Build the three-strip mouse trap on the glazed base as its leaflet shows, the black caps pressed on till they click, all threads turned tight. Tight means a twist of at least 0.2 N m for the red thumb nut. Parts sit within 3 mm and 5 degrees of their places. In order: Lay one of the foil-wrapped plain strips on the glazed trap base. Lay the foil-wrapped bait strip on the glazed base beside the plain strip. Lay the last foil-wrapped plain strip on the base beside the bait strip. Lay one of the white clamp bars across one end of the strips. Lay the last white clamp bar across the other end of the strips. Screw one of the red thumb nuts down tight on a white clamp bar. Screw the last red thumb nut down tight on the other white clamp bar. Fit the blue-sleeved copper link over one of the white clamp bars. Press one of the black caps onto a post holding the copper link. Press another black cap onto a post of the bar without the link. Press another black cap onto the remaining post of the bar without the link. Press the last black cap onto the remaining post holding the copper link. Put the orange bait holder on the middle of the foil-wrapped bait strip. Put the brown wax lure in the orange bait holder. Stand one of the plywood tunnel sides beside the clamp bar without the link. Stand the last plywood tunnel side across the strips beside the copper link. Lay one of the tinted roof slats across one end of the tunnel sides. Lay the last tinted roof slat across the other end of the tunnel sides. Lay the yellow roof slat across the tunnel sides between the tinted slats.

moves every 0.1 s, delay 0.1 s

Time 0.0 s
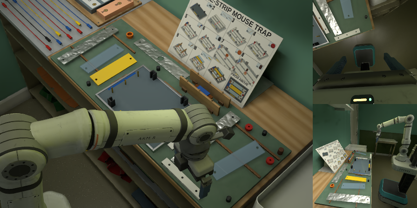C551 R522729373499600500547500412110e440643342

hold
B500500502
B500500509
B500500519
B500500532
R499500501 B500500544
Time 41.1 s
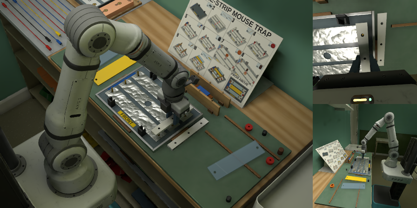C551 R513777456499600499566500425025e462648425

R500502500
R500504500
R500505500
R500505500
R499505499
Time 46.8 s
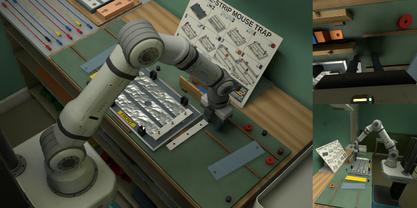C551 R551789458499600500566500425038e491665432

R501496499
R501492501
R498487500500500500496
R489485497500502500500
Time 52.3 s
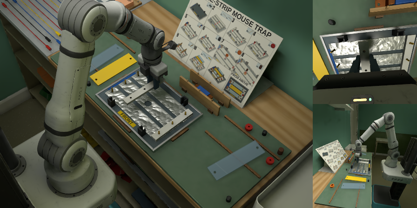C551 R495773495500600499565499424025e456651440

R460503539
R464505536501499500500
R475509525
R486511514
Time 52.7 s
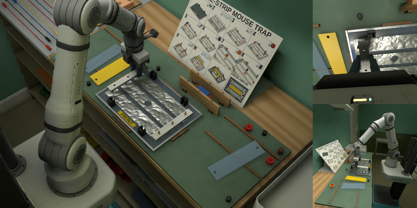C551 R479774511501600499566499425025e451653448

R495509506
hold
hold
hold
R500501499
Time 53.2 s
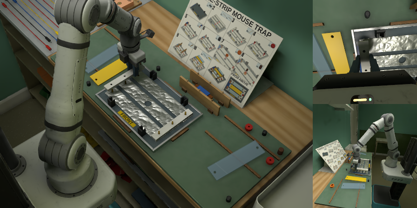C551 R477777514500600500566500425025e451655452

R500502500500499500500
R500503500
R500504500
R500505499
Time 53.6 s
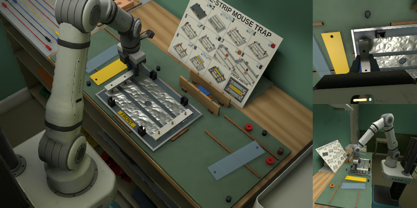C551 R477778514500600500566500425025e451655453

R500506499
R500506500
R500505500
R500505500
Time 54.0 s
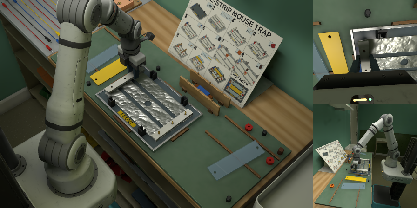C551 R477781514500600500566500425025e452656454

R500505500
R500506500
R500506500
R499505499
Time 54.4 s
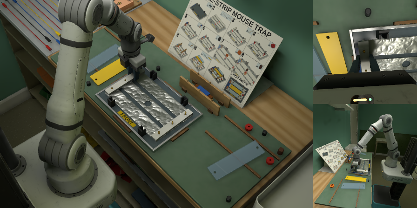C551 R477783514500600500566500425025e452657455

R500505500
R500504500
hold
hold
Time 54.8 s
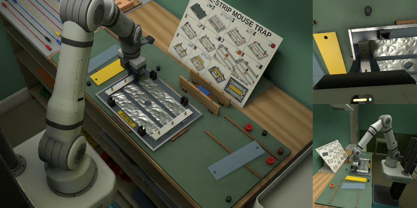C551 R477785514500600500566500425025e453658457

R500500500500500500513
hold
hold
hold
hold
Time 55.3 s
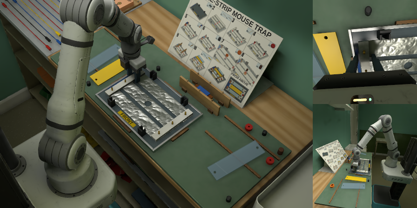C551 R477785514500600500566500425038e453658457

hold
R501490499
R504480498500500500507
R517473491
R531475484
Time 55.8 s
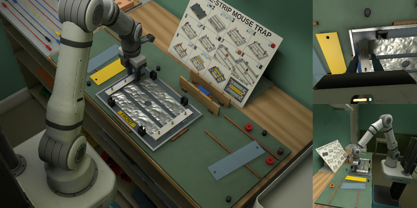C551 R478781513500600500566500425040e452656454

R541481478
R545489476
R548494475
R549497474
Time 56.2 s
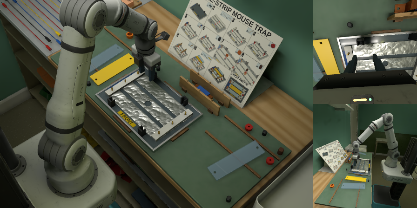C551 R493773505500600500566500425045e456653446

R548498474
R548498474
R548498474
R548499474
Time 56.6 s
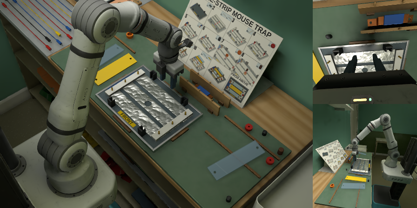C551 R513772494499600500566501425045e465654442

R548499474
R548498474
R548498474
R548498474
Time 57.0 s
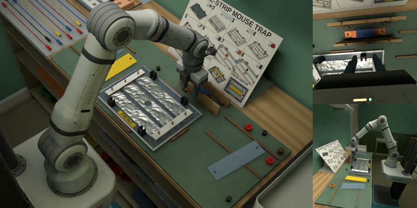C551 R533771483499600500566501425045e474657438

R548498475
R548498474
R547499474
R547500474
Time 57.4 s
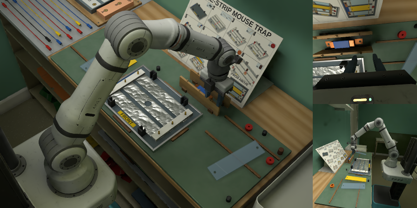C551 R552771471499600500566501425045e484662435

R547503475
R547507475500501500500
R542515477
R534522481
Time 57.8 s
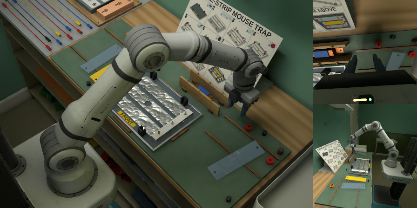C551 R572772460499600500566501425045e496670431

R521523488
R510519495
R503510499
R500504500
